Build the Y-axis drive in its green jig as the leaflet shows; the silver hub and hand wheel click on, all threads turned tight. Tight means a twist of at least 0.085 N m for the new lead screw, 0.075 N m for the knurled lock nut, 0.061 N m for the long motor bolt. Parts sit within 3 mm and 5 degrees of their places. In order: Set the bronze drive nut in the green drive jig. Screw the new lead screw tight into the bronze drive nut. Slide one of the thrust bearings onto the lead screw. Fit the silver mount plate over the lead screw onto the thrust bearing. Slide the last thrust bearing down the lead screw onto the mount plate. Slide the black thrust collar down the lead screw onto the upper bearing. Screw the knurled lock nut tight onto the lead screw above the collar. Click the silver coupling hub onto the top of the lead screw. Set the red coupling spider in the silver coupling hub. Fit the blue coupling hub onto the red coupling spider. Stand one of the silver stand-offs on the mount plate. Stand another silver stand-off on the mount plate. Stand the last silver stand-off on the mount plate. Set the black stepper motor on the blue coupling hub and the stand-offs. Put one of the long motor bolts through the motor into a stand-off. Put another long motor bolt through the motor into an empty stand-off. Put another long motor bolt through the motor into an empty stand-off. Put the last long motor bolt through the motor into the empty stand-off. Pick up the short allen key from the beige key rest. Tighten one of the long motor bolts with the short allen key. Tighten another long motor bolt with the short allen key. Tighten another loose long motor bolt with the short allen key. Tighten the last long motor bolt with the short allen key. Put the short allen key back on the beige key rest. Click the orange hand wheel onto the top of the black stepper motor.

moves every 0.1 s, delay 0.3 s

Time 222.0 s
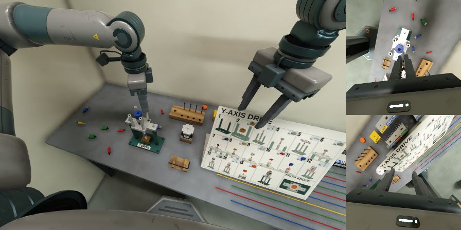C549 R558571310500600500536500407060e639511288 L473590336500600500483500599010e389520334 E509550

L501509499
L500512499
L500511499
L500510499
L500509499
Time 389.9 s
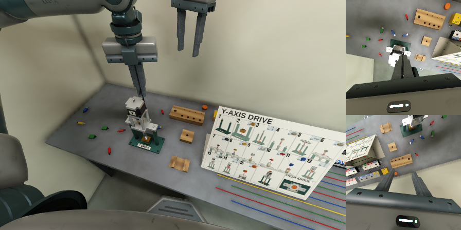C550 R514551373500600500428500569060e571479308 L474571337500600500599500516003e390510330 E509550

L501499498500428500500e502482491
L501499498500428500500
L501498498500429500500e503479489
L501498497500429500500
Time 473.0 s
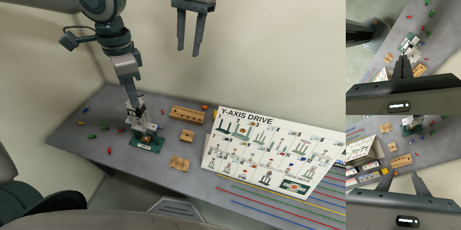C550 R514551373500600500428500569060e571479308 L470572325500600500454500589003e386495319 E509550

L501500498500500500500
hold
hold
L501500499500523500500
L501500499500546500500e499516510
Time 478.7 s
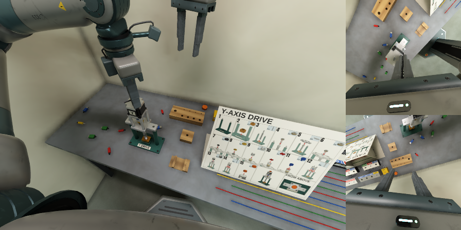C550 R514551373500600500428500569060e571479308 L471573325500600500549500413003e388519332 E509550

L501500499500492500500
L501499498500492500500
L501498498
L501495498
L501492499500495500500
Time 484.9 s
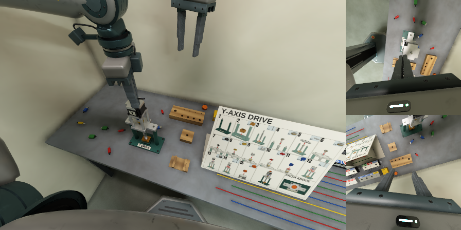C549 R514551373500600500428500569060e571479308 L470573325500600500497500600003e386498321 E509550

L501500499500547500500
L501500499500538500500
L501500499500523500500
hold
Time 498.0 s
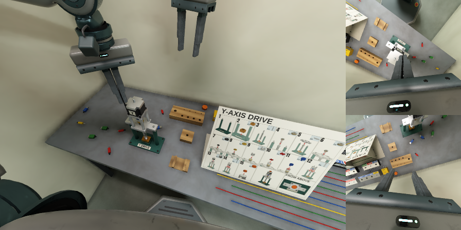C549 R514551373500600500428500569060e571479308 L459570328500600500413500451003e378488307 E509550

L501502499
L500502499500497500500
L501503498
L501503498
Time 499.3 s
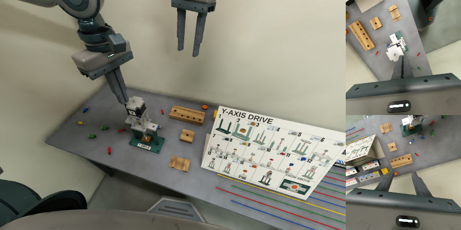C550 R514551373500600499428500569060e571479308 L459572329500600500444500417003e380483305 E509550

L501502499
hold
L501501498
L501500498
hold
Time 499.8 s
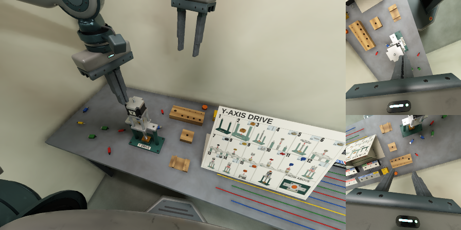C549 R514551373500600500428500569060e571479308 L459572329500600500444500417003e380483305 E509550

hold
L501500498500524500500
L500500498500548500500e495515510
L500500498500565500500
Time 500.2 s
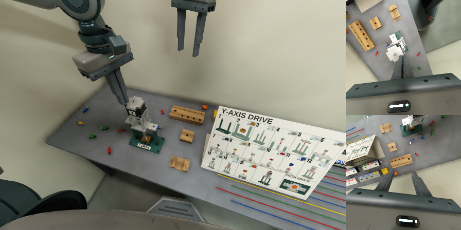C549 R514551373500600500428500569060e571479308 L459572329500600500444500417003e380483305 E509550

L500500498500570500500
L499500499500571500500e493523513
L499500499499571500500
L499500499499571500500
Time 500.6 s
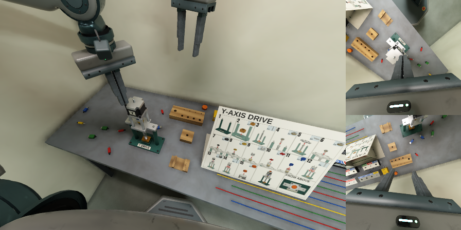C550 R514551373500600500428500569060e571479308 L459572328500600500414500449003e379487307 E509550

L500500499500571500500e496521511
L500500499500571500500
L500500500500571500500e498518510
L500500500499572500500
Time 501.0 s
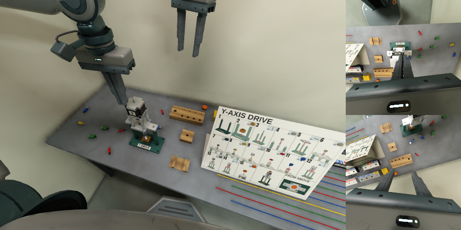C549 R514551373500600500428500569060e571479308 L459573328500600500405500531003e376495311 E509550

L500500500499572500500e499518510
L500500500500571500500
L501500500500571500500e500516509
L501500500500571500500
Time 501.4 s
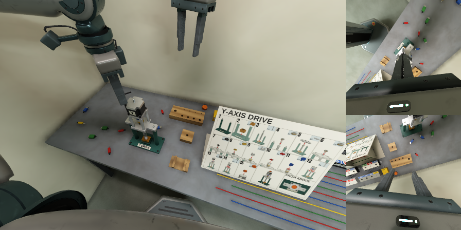C549 R514551373500600500428500569060e571479308 L458572329500600500460500592003e375501314 E509550

L501500500500571501500
L501500499500571501500e502516510
L502500499500571500500
L502500499500571500500e503514509
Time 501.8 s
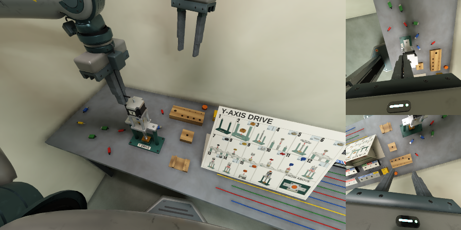C549 R514551373500600500428500569060e571479308 L458572329500600500543500590003e375507317 E509550

L502500499500571500500
L502500499500571500500e503515509
L502500498500571500500
L502500498500571501500e504514509
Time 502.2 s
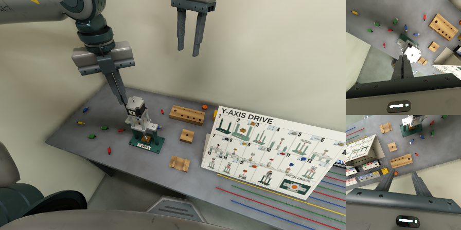C550 R514551373500600500428500569060e571479308 L459572329500600500593500537003e375512320 E509550

L502500498500569501500
L501500498500557500500
L501500498500541500500e501509504
L501499498500523500500
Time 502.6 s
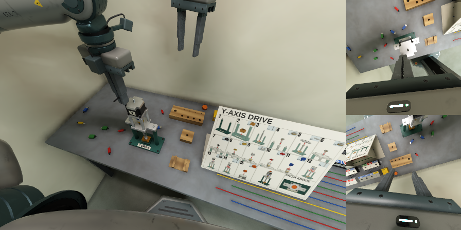C550 R514551373500600500428500569060e571479308 L459572329500600500584500446003e376517323 E509550

hold
L501495499
L501492499500497500500
L500492499500476500500
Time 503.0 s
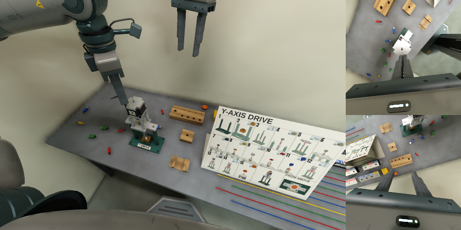C550 R514551373500600500428500569060e571479308 L459572329500600500542500409003e376520324 E509550

L500495499501453500500e499489495
L500498499500437500500e498486493
L500499500500431500500
L500499500500429500500e497486492
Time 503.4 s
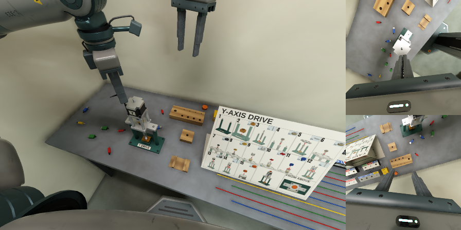C550 R514551373500600500428500569060e571479308 L459571329500600500547500412003e377519324 E509550

L500499499500428500500
L500498499501428500500
L500498498501428500500e499485492
L500499498500429500500
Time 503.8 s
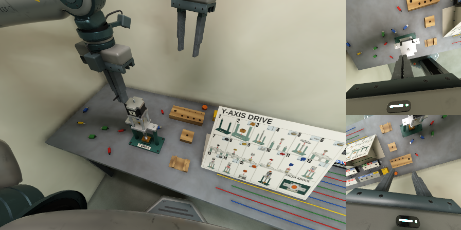C550 R514551373500600500428500569060e571479308 L459571329500600500596500471003e376514322 E509550

L500499498500429500500e500484491
L500499498500428500500
L501499498500428500500e501483491
L501499498501428500500
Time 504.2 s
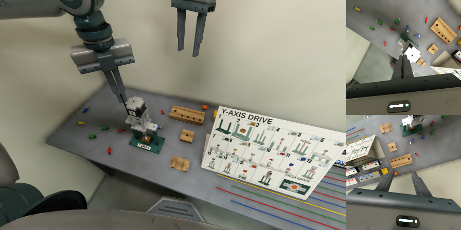C550 R514551373500600500428500569060e571479308 L459571329500600500585500553003e375509319 E509550

L501499497501429500500
L501499497501429500500e502484492
L501498497500428500500
L501498498500428500500e504481490
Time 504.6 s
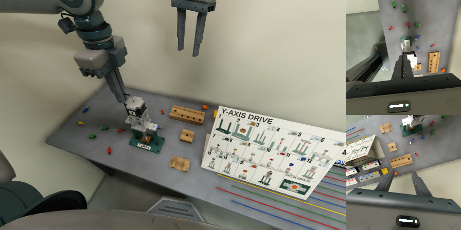C550 R514551373500600500428500569060e571479308 L458571329500600500515500599003e375503315 E509550

L502499498500428500500
L502499498501429500500
L502499498501429500500e507480490
L502499498500428500500
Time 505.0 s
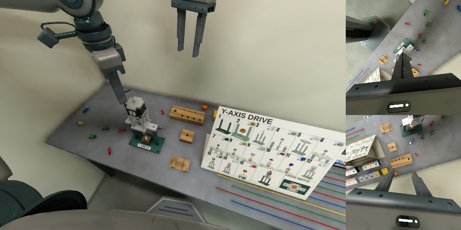C550 R514551373500600500428500569060e571479308 L458571329500600500444500583003e376497312 E509550

L502499498500428500500
L502499499500428500500e510478489
L502499500500431501500
L502500499500444501500e508487495
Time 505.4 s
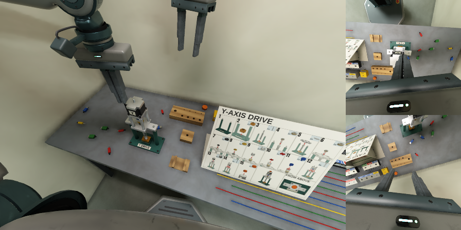C550 R514551373500600500428500569060e571479308 L459571328500600500400500501003e377490308 E509550

L502501499500461500500e502500502
L501502499500479500500
L500502499
L500503499
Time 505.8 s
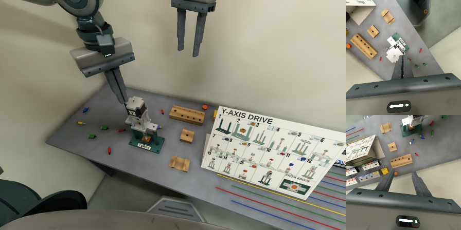C549 R514551373500600500428500569060e571479308 L459571328500600500430500428003e380483305 E509550

L501503498
L501502498
hold
hold
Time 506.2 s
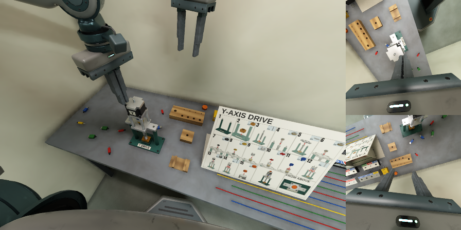C550 R514551373500600500428500569060e571479308 L459572329500600500445500417003e380484306 E509550

L501500498500523500500
L500500498500547500500
L500500498500565500500
L499500498500570500500e493523513
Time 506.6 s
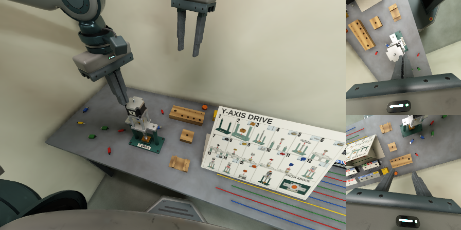C549 R514551373500600500428500569060e571479308 L459572329500600500445500417003e380485306 E509550

L499500499500572500500
L499500499500572500500e495521511
L500500499499572500500
L500500499499572500500e497520511
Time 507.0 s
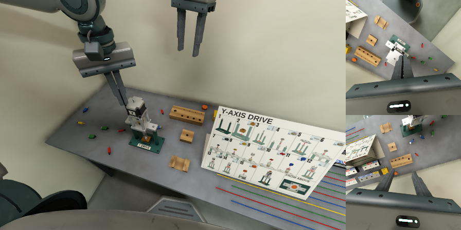C550 R514551373500600500428500569060e571479308 L459572328500600500410500456003e378491309 E509550

L500500500500572500500
L500500500500571500500e497518510
L500500500500571500500
L500500500500571500500e498517509
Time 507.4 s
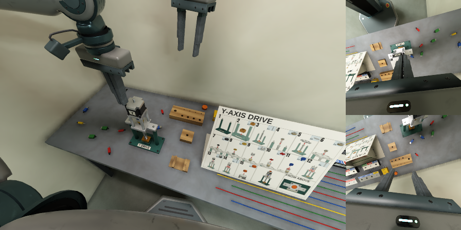C550 R514551373500600500428500569060e571479308 L459572328500600500413500549003e376498313 E509550

L500500500500572500500
L501500500500572500500
L501500500500572501500e502515510
L501500500500571501500
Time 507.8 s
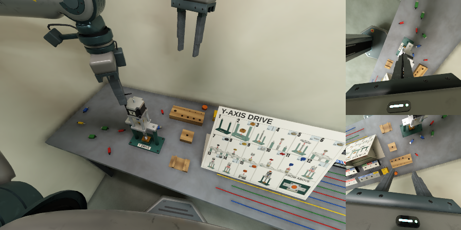C549 R514551373500600500428500569060e571479308 L458573329500600500480500598003e375504316 E509550

L501500499500571501500
L501500499500571500500e502516509
L502500499500572500500
L502500499500572500500e504515509
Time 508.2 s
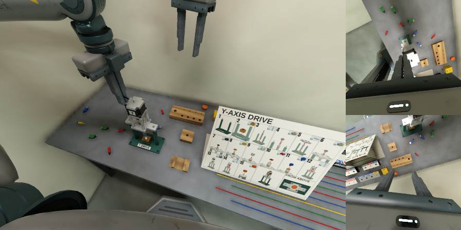C550 R514551373500600500428500569060e571479308 L459573329500600500561500579003e375509319 E509550

L502500499500572501500
L502500499500571501500e504514509
L502500498500571501500
L501500498500569500500e503514507
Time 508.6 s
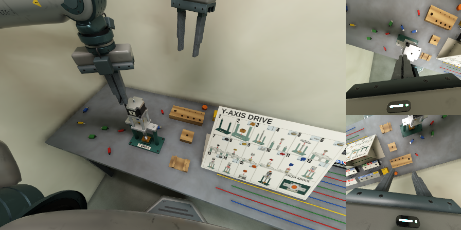C550 R514551373500600500428500569060e571479308 L459573329500600500599500517003e375515321 E509550

L501500498500557500500
L501500498500541500500
L501499498500523500500
L501498498
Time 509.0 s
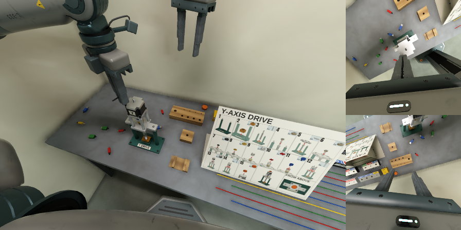C550 R514551373500600500428500569060e571479308 L459573329500600500570500429003e376519324 E509550

L501495499
L501492499500497501500
L501492499500476501500e501490498
L501495499501453501500e499486495
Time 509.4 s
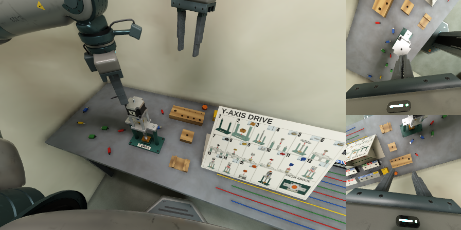C550 R514551373500600500428500569060e571479308 L459573329500600500540500408003e377522325 E509550

L500498499501437500500e497485492
L500499499501431500500
L500499499500429500500e496486492
L500499499500428500500
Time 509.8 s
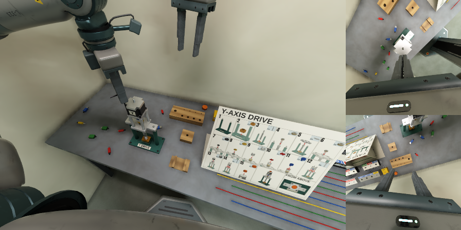C550 R514551373500600500428500569060e571479308 L459571329500600500560500420003e377519324 E509550

L500499499500428500500
L500499499501428500500e497487492
L500498499501428500500
L500498498501429500500e498485491
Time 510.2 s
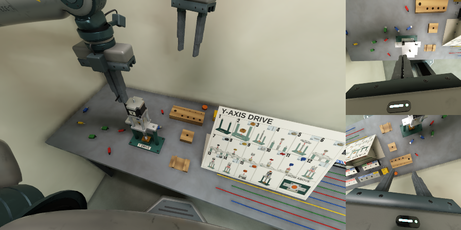C550 R514551373500600500428500569060e571479308 L459571329500600500600500491003e376514322 E509550

L500499498500429500500
L500499497500429500500e499485491
L501499498500428500500
L501499498501428500500e501483491
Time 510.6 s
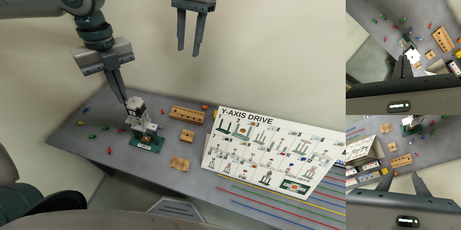C550 R514551373500600499428500569060e571479308 L459571329499600500579500562003e375509319 E509550

L501499497501428500500
L501499497501428500500e502483491
L501498497501428500500
L502498498500429500500e504481491
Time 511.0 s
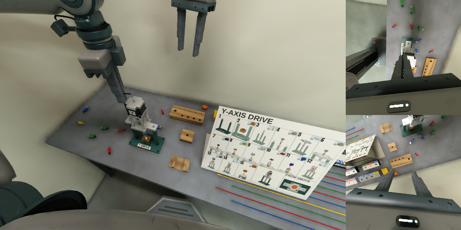C550 R514551373500600500428500569060e571479308 L458571329500600500494500600003e375503316 E509550

L502499498500429500500
L502499498500429500500
L502499498501428501500e507480491
L502499499501428501500
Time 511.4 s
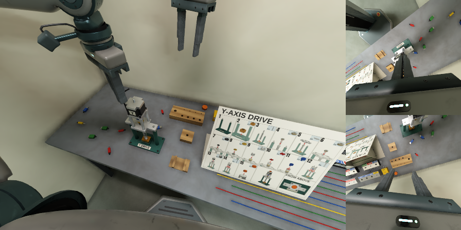C550 R514551373500600500428500569060e571479308 L458571328500600500421500561003e376497312 E509550

L502498499500428500500e509477488
L502499499500431500500
L502500499500444500500
L501502499500461500500
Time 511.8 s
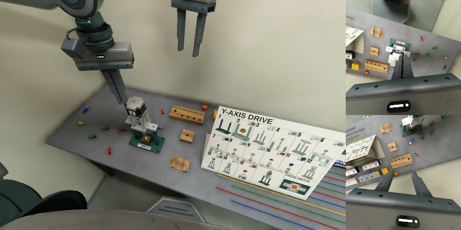C550 R515551373500600499428500569060e571479308 L459571328500600500402500480003e378490309 E509550

L501502499500479500500
hold
L501502499
L501503499
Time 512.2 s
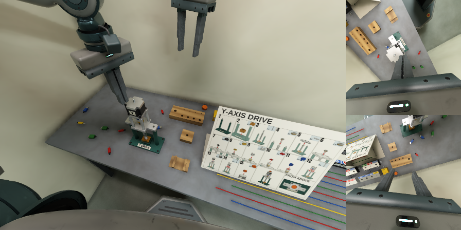C549 R514551373500600500428500569060e571479308 L459571328500600500438500421003e380484305 E509550

L501503498
hold
hold
hold
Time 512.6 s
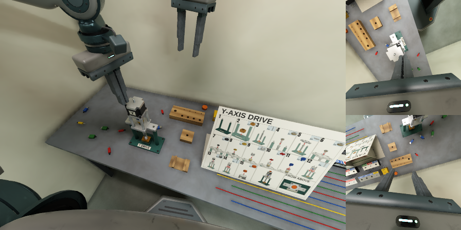C549 R514551373500600500428500569060e571479308 L459572329500600500444500417003e380484305 E509550

hold
L501500498500523500500
L500500498500547500500e497514509
L500500498500565500500
L500500499500570500500
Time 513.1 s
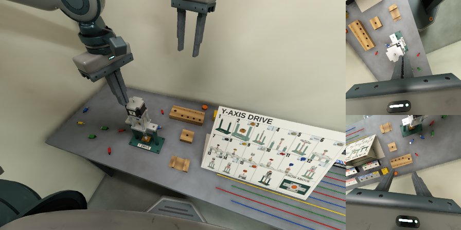C549 R514551373500600500428500569060e571479308 L459573329500600500444500417003e380484305 E509550

L499500499500571500500e493523513
L499500499500572500500
L499500499500572500500
L500500499500571500500e496520511
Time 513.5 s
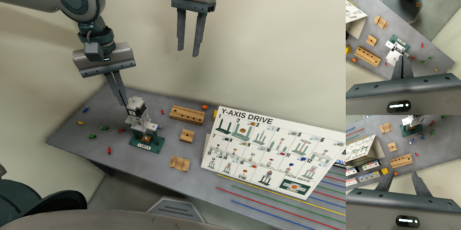C550 R514551373500600500428500569060e571479308 L459573328500600500406500467003e378489309 E509550

L500500500499571500500
L500500500500571500500e498518510
L500500500500571500500
L500500500500571500500e499518510
